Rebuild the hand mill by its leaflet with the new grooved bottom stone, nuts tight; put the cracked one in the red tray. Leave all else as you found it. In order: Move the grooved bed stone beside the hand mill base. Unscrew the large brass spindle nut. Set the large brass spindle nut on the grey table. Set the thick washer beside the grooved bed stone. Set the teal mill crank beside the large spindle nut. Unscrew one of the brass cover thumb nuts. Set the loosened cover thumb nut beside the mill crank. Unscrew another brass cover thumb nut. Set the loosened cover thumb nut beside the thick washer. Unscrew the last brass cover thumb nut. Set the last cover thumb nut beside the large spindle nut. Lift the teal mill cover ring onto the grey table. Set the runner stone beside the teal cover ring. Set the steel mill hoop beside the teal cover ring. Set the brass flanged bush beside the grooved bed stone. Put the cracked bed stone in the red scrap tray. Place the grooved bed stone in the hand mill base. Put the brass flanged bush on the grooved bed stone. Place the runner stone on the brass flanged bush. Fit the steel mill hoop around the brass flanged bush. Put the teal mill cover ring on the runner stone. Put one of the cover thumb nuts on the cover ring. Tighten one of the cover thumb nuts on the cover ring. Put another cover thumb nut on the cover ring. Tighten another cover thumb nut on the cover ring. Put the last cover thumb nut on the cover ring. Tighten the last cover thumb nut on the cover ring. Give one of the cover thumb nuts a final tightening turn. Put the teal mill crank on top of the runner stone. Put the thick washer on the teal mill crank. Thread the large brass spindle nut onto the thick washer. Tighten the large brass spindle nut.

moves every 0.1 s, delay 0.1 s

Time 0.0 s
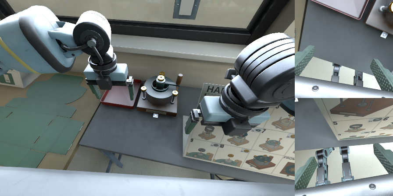C551 R545578284500600501600500493110e619542277 L472582317499600500600500494110e399535297 E503551

hold
R500497500 L500497500
R500490500501500500500e498496499 L500489500501500500500e502501499
R500481500e497490497 L500479500e503497498
R500474500501500500500e497483496 L500473500501500500500e504489496
R500473500e497481496 L500473500e504486496
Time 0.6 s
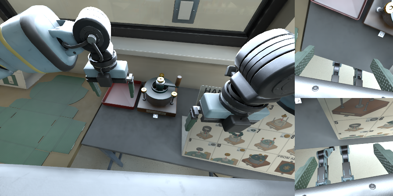C551 R545577287500600502600500493110e619545279 L472580320500600501600501494110e400540299 E503551

R500476500501500500500e498481494 L500476500e503485495
R500479499e498481493 L500478500501500500500e503483493
R499480500e499481491 L500480500e502481492
R499479500e498479490 L501479499e503480491
R500481500e498481488 L500481499e503481490
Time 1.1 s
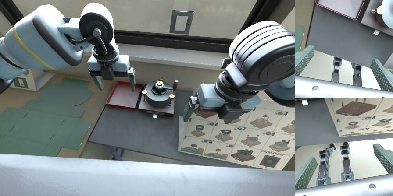C551 R546577295500600503600500493110e618547284 L473580328499600502600501494110e402543304 E503551

R500484500e498484487 L500484500499500500500e504482488
R500490500499500500500e498487485 L500492501e504485487
R500498500498500500500e498496489 L500501501498500500500e504495491
R500503501498500500500e499504496 L500506500
hold
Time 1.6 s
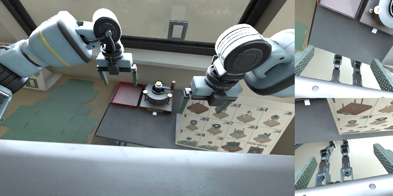C551 R546584305500600500600500493110e617552288 L473588338499600499600501494110e405548309 E503551

R500498501
hold
hold
R493495513506497504500e502491500
R484490530512493509500e502487500
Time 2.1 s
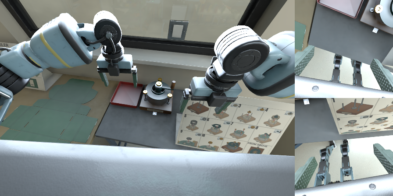C551 R545582307498600504600502495110e618551288 L473587338499600500600501494110e405548309 E503551

R480487538515491511500e500492500
R480486539517490510500
R482484540519489509500
R483482541520488508500
R484478541521488507500
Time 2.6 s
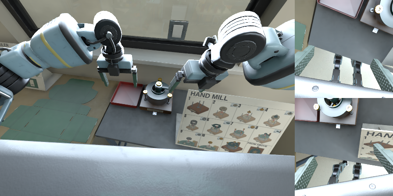C551 R536575328478592532597517518110e617550289 L473587338499600500600501494110e405548309 E503551

R485475542523487505500
R487472542525486503500
R488469542527486502500
R489465541529486500500e501497500
R491462539530485498496e501495500
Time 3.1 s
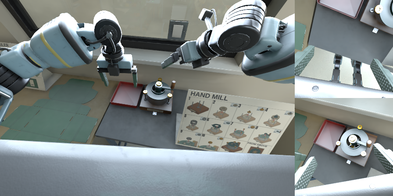C551 R529559350463569562588505547110e616549289 L473587338499600500600501494110e405548309 E503551

R492458537532485495500e501496500
R493456535534485493500e501497500
R494454530536485490500
R495452526538486487500
R496450521540486484500
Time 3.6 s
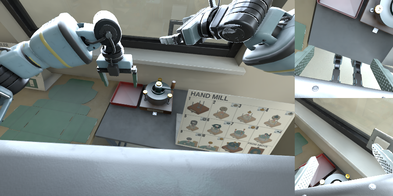C551 R526536367451531581569457558106e616547289 L473586337499600500600501494110e405547308 E503551

R495453515540487482500
R495456509541488480500
R494459504542488478500e504488496
R494464499543489476500e505485495
R493469494544490474497
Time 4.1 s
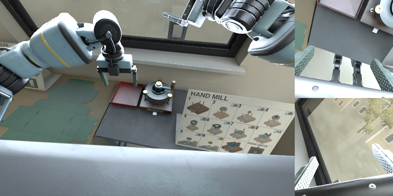C551 R523513372436491577529405513106e618541288 L473586338499600500600501494110e405547309 E503551

R492479490543491473500
R491485486543491472500
R491495483543490470500
R492503482543490470500
R495512482542490470500
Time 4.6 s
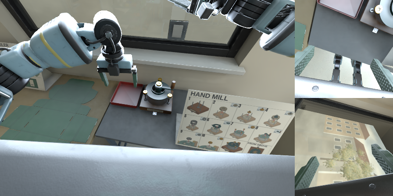C551 R518507364416480551481423439103e620533286 L473587338499600500600501494110e405547309 E503551

R497521482540489470500
R500528483539488469500
R504535485537487470500
R509540486535486470500
R513544487533485470500e502495497
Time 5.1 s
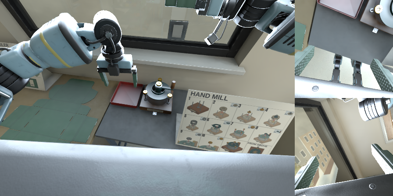C551 R519523356403507525475498403103e621532284 L473587338499600500600501494110e405548309 E503551

R519546489530483471500e501494498
R524547490527482472497e501496498
R529548492523481473497e501497498
R533547492521481473497
R536546492518481474500
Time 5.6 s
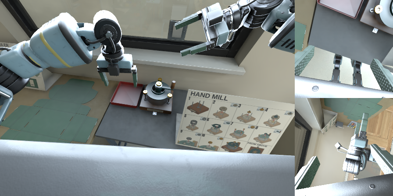C551 R532548351413549507519547414100e622530283 L473587338499600500600501494110e405548309 E503551

R540542493515480475500
R543538493512480476500
R544536492509481477500e500495499
R545532491506481479500e500494499
R546528491504481480500
